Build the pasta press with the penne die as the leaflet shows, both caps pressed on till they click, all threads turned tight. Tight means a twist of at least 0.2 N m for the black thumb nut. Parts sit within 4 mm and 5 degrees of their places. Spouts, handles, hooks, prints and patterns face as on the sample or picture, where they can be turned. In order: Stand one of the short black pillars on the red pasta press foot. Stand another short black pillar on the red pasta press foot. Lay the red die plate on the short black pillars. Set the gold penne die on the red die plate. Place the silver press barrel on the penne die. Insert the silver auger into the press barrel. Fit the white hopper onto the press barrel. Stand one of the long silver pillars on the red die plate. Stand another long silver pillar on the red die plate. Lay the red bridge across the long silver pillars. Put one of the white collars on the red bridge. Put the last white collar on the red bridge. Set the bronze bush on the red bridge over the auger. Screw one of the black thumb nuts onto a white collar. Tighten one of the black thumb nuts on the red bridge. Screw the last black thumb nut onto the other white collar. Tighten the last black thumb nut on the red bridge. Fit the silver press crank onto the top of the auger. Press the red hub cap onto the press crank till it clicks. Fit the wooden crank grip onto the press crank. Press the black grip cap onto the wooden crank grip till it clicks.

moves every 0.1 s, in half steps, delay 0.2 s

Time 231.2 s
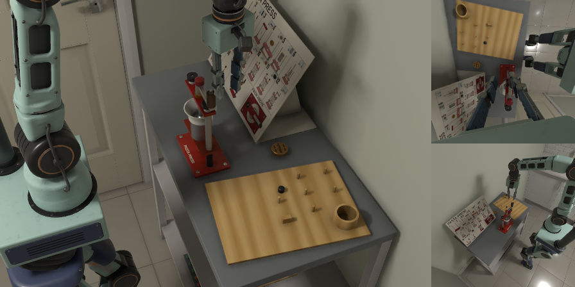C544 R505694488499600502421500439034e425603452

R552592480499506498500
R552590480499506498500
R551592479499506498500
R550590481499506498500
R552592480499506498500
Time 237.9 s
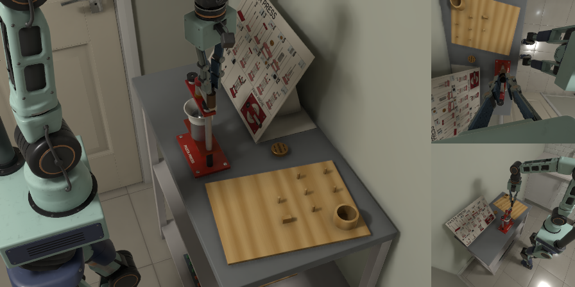C544 R494693492499600503424501435015e420602449

hold
hold
R501504497503500501500
R502508496506500501500
R502510496506500501500
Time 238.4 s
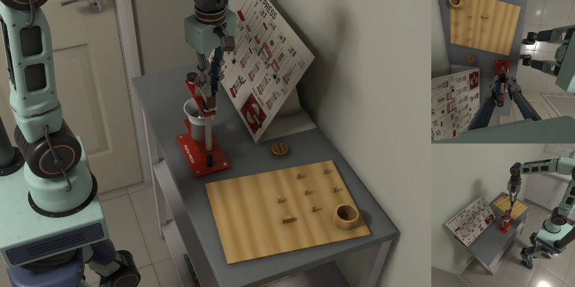C544 R494694492499600503424501435015e420602449

R501512497504500502500
R501514497
R500518500502500503500
R500520500504500502500
R500522500
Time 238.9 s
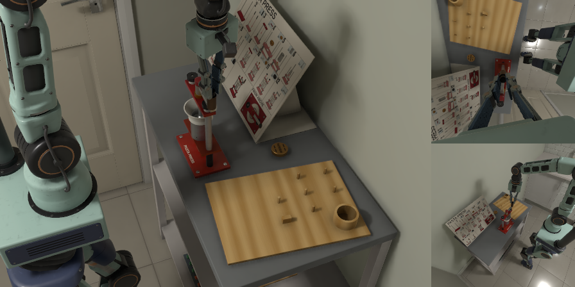C544 R494696491498600507424503435015e420602449

R498522501
hold
hold
R498524504501500502500
R498528501502500503500
hold
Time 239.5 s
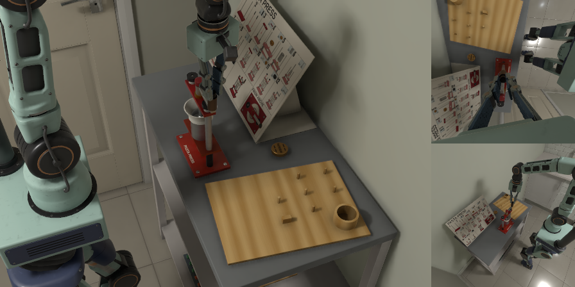C544 R495696491498600509424504436015e420602449

hold
R498532504
R498534504
R498534504
hold
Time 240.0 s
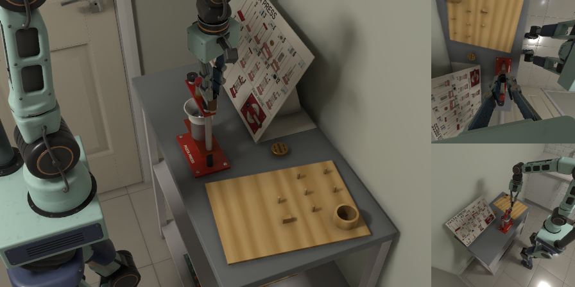C544 R495696491497599511424505436015e420602449

hold
R497526507494500502500
R496520508491498501500
R497512509492498498500
R495504511492498498500
R495498511492498498500
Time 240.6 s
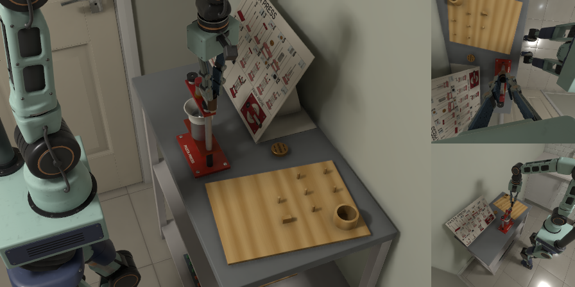C544 R495696491498600507424503435015e420602449

R497494509492500498500
R495490511491500497500
R496488512491498497500
R494490513491500497500
R496496512493500497500
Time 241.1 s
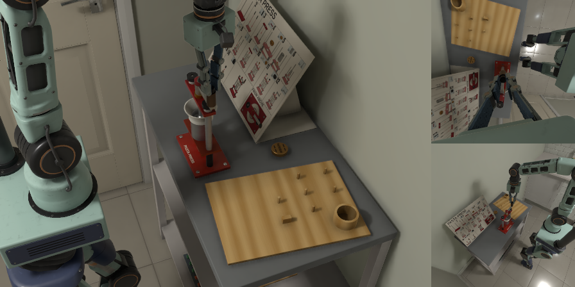C544 R494694493500600499424499434015e420602450

R497498509
hold
hold
R500504500504500502500
R501506497507500503500
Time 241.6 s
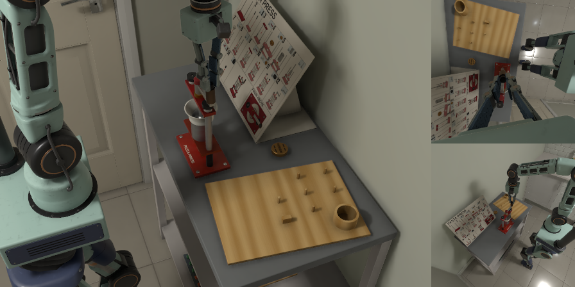C544 R493693495502600494424498434015e421602451

R502508496509500503500
R501506494509500503500
R501506494507500503500
R502506496506500501500
R502504496
